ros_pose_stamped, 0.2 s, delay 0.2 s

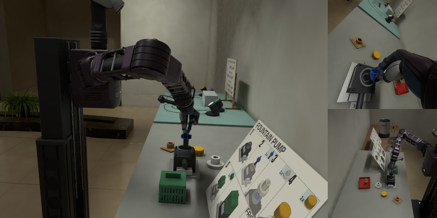R 399 -67 167, 0 0 -100, 43 90 0, 5, tips 13 28 105, 20 44 105, 6 49 106, -8 35 49, -18 34 45. Base. Camera 328 -1035 473, -2 97 -23, 100 2 3
pose: {position: {x: 0.3990, y: -0.0672, z: 0.1665}, orientation: {x: 0.220, y: 0.975, z: 0.000, w: 0.002}}
gripper: {position: 0.0052}
thumb: {thumb_x: 0.0126, thumb_y: 0.0285, thumb_z: 0.1048}
index: {index_x: 0.0199, index_y: 0.0436, index_z: 0.1054}
middle: {middle_x: 0.0056, middle_y: 0.0489, middle_z: 0.1058}
ring: {ring_x: -0.0081, ring_y: 0.0354, ring_z: 0.0493}
little: {little_x: -0.0183, little_y: 0.0339, little_z: 0.0447}
base: {forward: 0.0000, left: 0.0000, turn_left: 0.000}

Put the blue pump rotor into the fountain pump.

pose: {position: {x: 0.3958, y: -0.0625, z: 0.1453}, orientation: {x: 0.220, y: 0.975, z: 0.000, w: 0.003}}
gripper: {position: 0.0000}
thumb: {thumb_x: 0.0120, thumb_y: 0.0340, thumb_z: 0.1034}
index: {index_x: 0.0192, index_y: 0.0423, index_z: 0.1046}
middle: {middle_x: 0.0052, middle_y: 0.0437, middle_z: 0.1037}
ring: {ring_x: -0.0082, ring_y: 0.0353, ring_z: 0.0493}
little: {little_x: -0.0178, little_y: 0.0340, little_z: 0.0454}
base: {forward: 0.0001, left: 0.0000, turn_left: 0.000}
